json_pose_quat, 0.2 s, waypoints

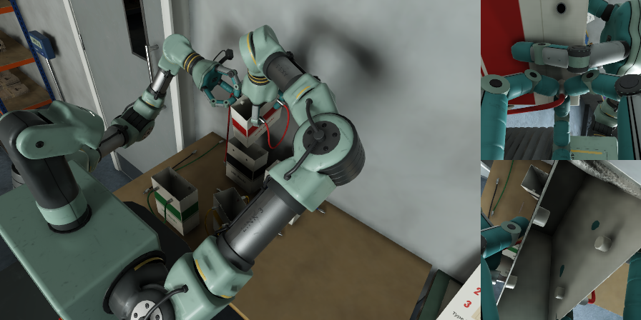R 558 -8 1336, 42 21 -88, -7 -96 -26, 71, tips 0 -45 146, 37 24 146, -31 27 145. L 514 37 1362, 3 -96 -27, 9 -27 96, 7, tips 0 13 132, 10 -5 131, -10 -4 132. Base. Camera -44 -408 1801, 59 44 -68, 64 -76 6
{"right": {"position": [0.558, -0.008, 1.336], "rotation": [0.122, -0.969, 0.063, -0.207], "gripper": 0.071, "thumb": [0.000, -0.045, 0.146], "index": [0.037, 0.024, 0.146], "middle": [-0.031, 0.027, 0.145]}, "left": {"position": [0.514, 0.037, 1.362], "rotation": [0.603, 0.797, 0.044, -0.014], "gripper": 0.007, "thumb": [0.000, 0.013, 0.132], "index": [0.010, -0.005, 0.131], "middle": [-0.010, -0.004, 0.132]}, "base": [0.000, 0.000, 0.000]}

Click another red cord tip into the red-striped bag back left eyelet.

{"right": {"position": [0.557, -0.003, 1.338], "rotation": [0.118, -0.969, 0.068, -0.208], "gripper": 0.057, "thumb": [0.000, -0.037, 0.145], "index": [0.025, 0.013, 0.143], "middle": [-0.025, 0.012, 0.143]}, "left": {"position": [0.514, 0.030, 1.359], "rotation": [0.602, 0.798, 0.044, -0.015], "gripper": 0.006, "thumb": [0.000, -0.004, 0.119], "index": [-0.012, 0.008, 0.111], "middle": [0.014, 0.008, 0.111]}}
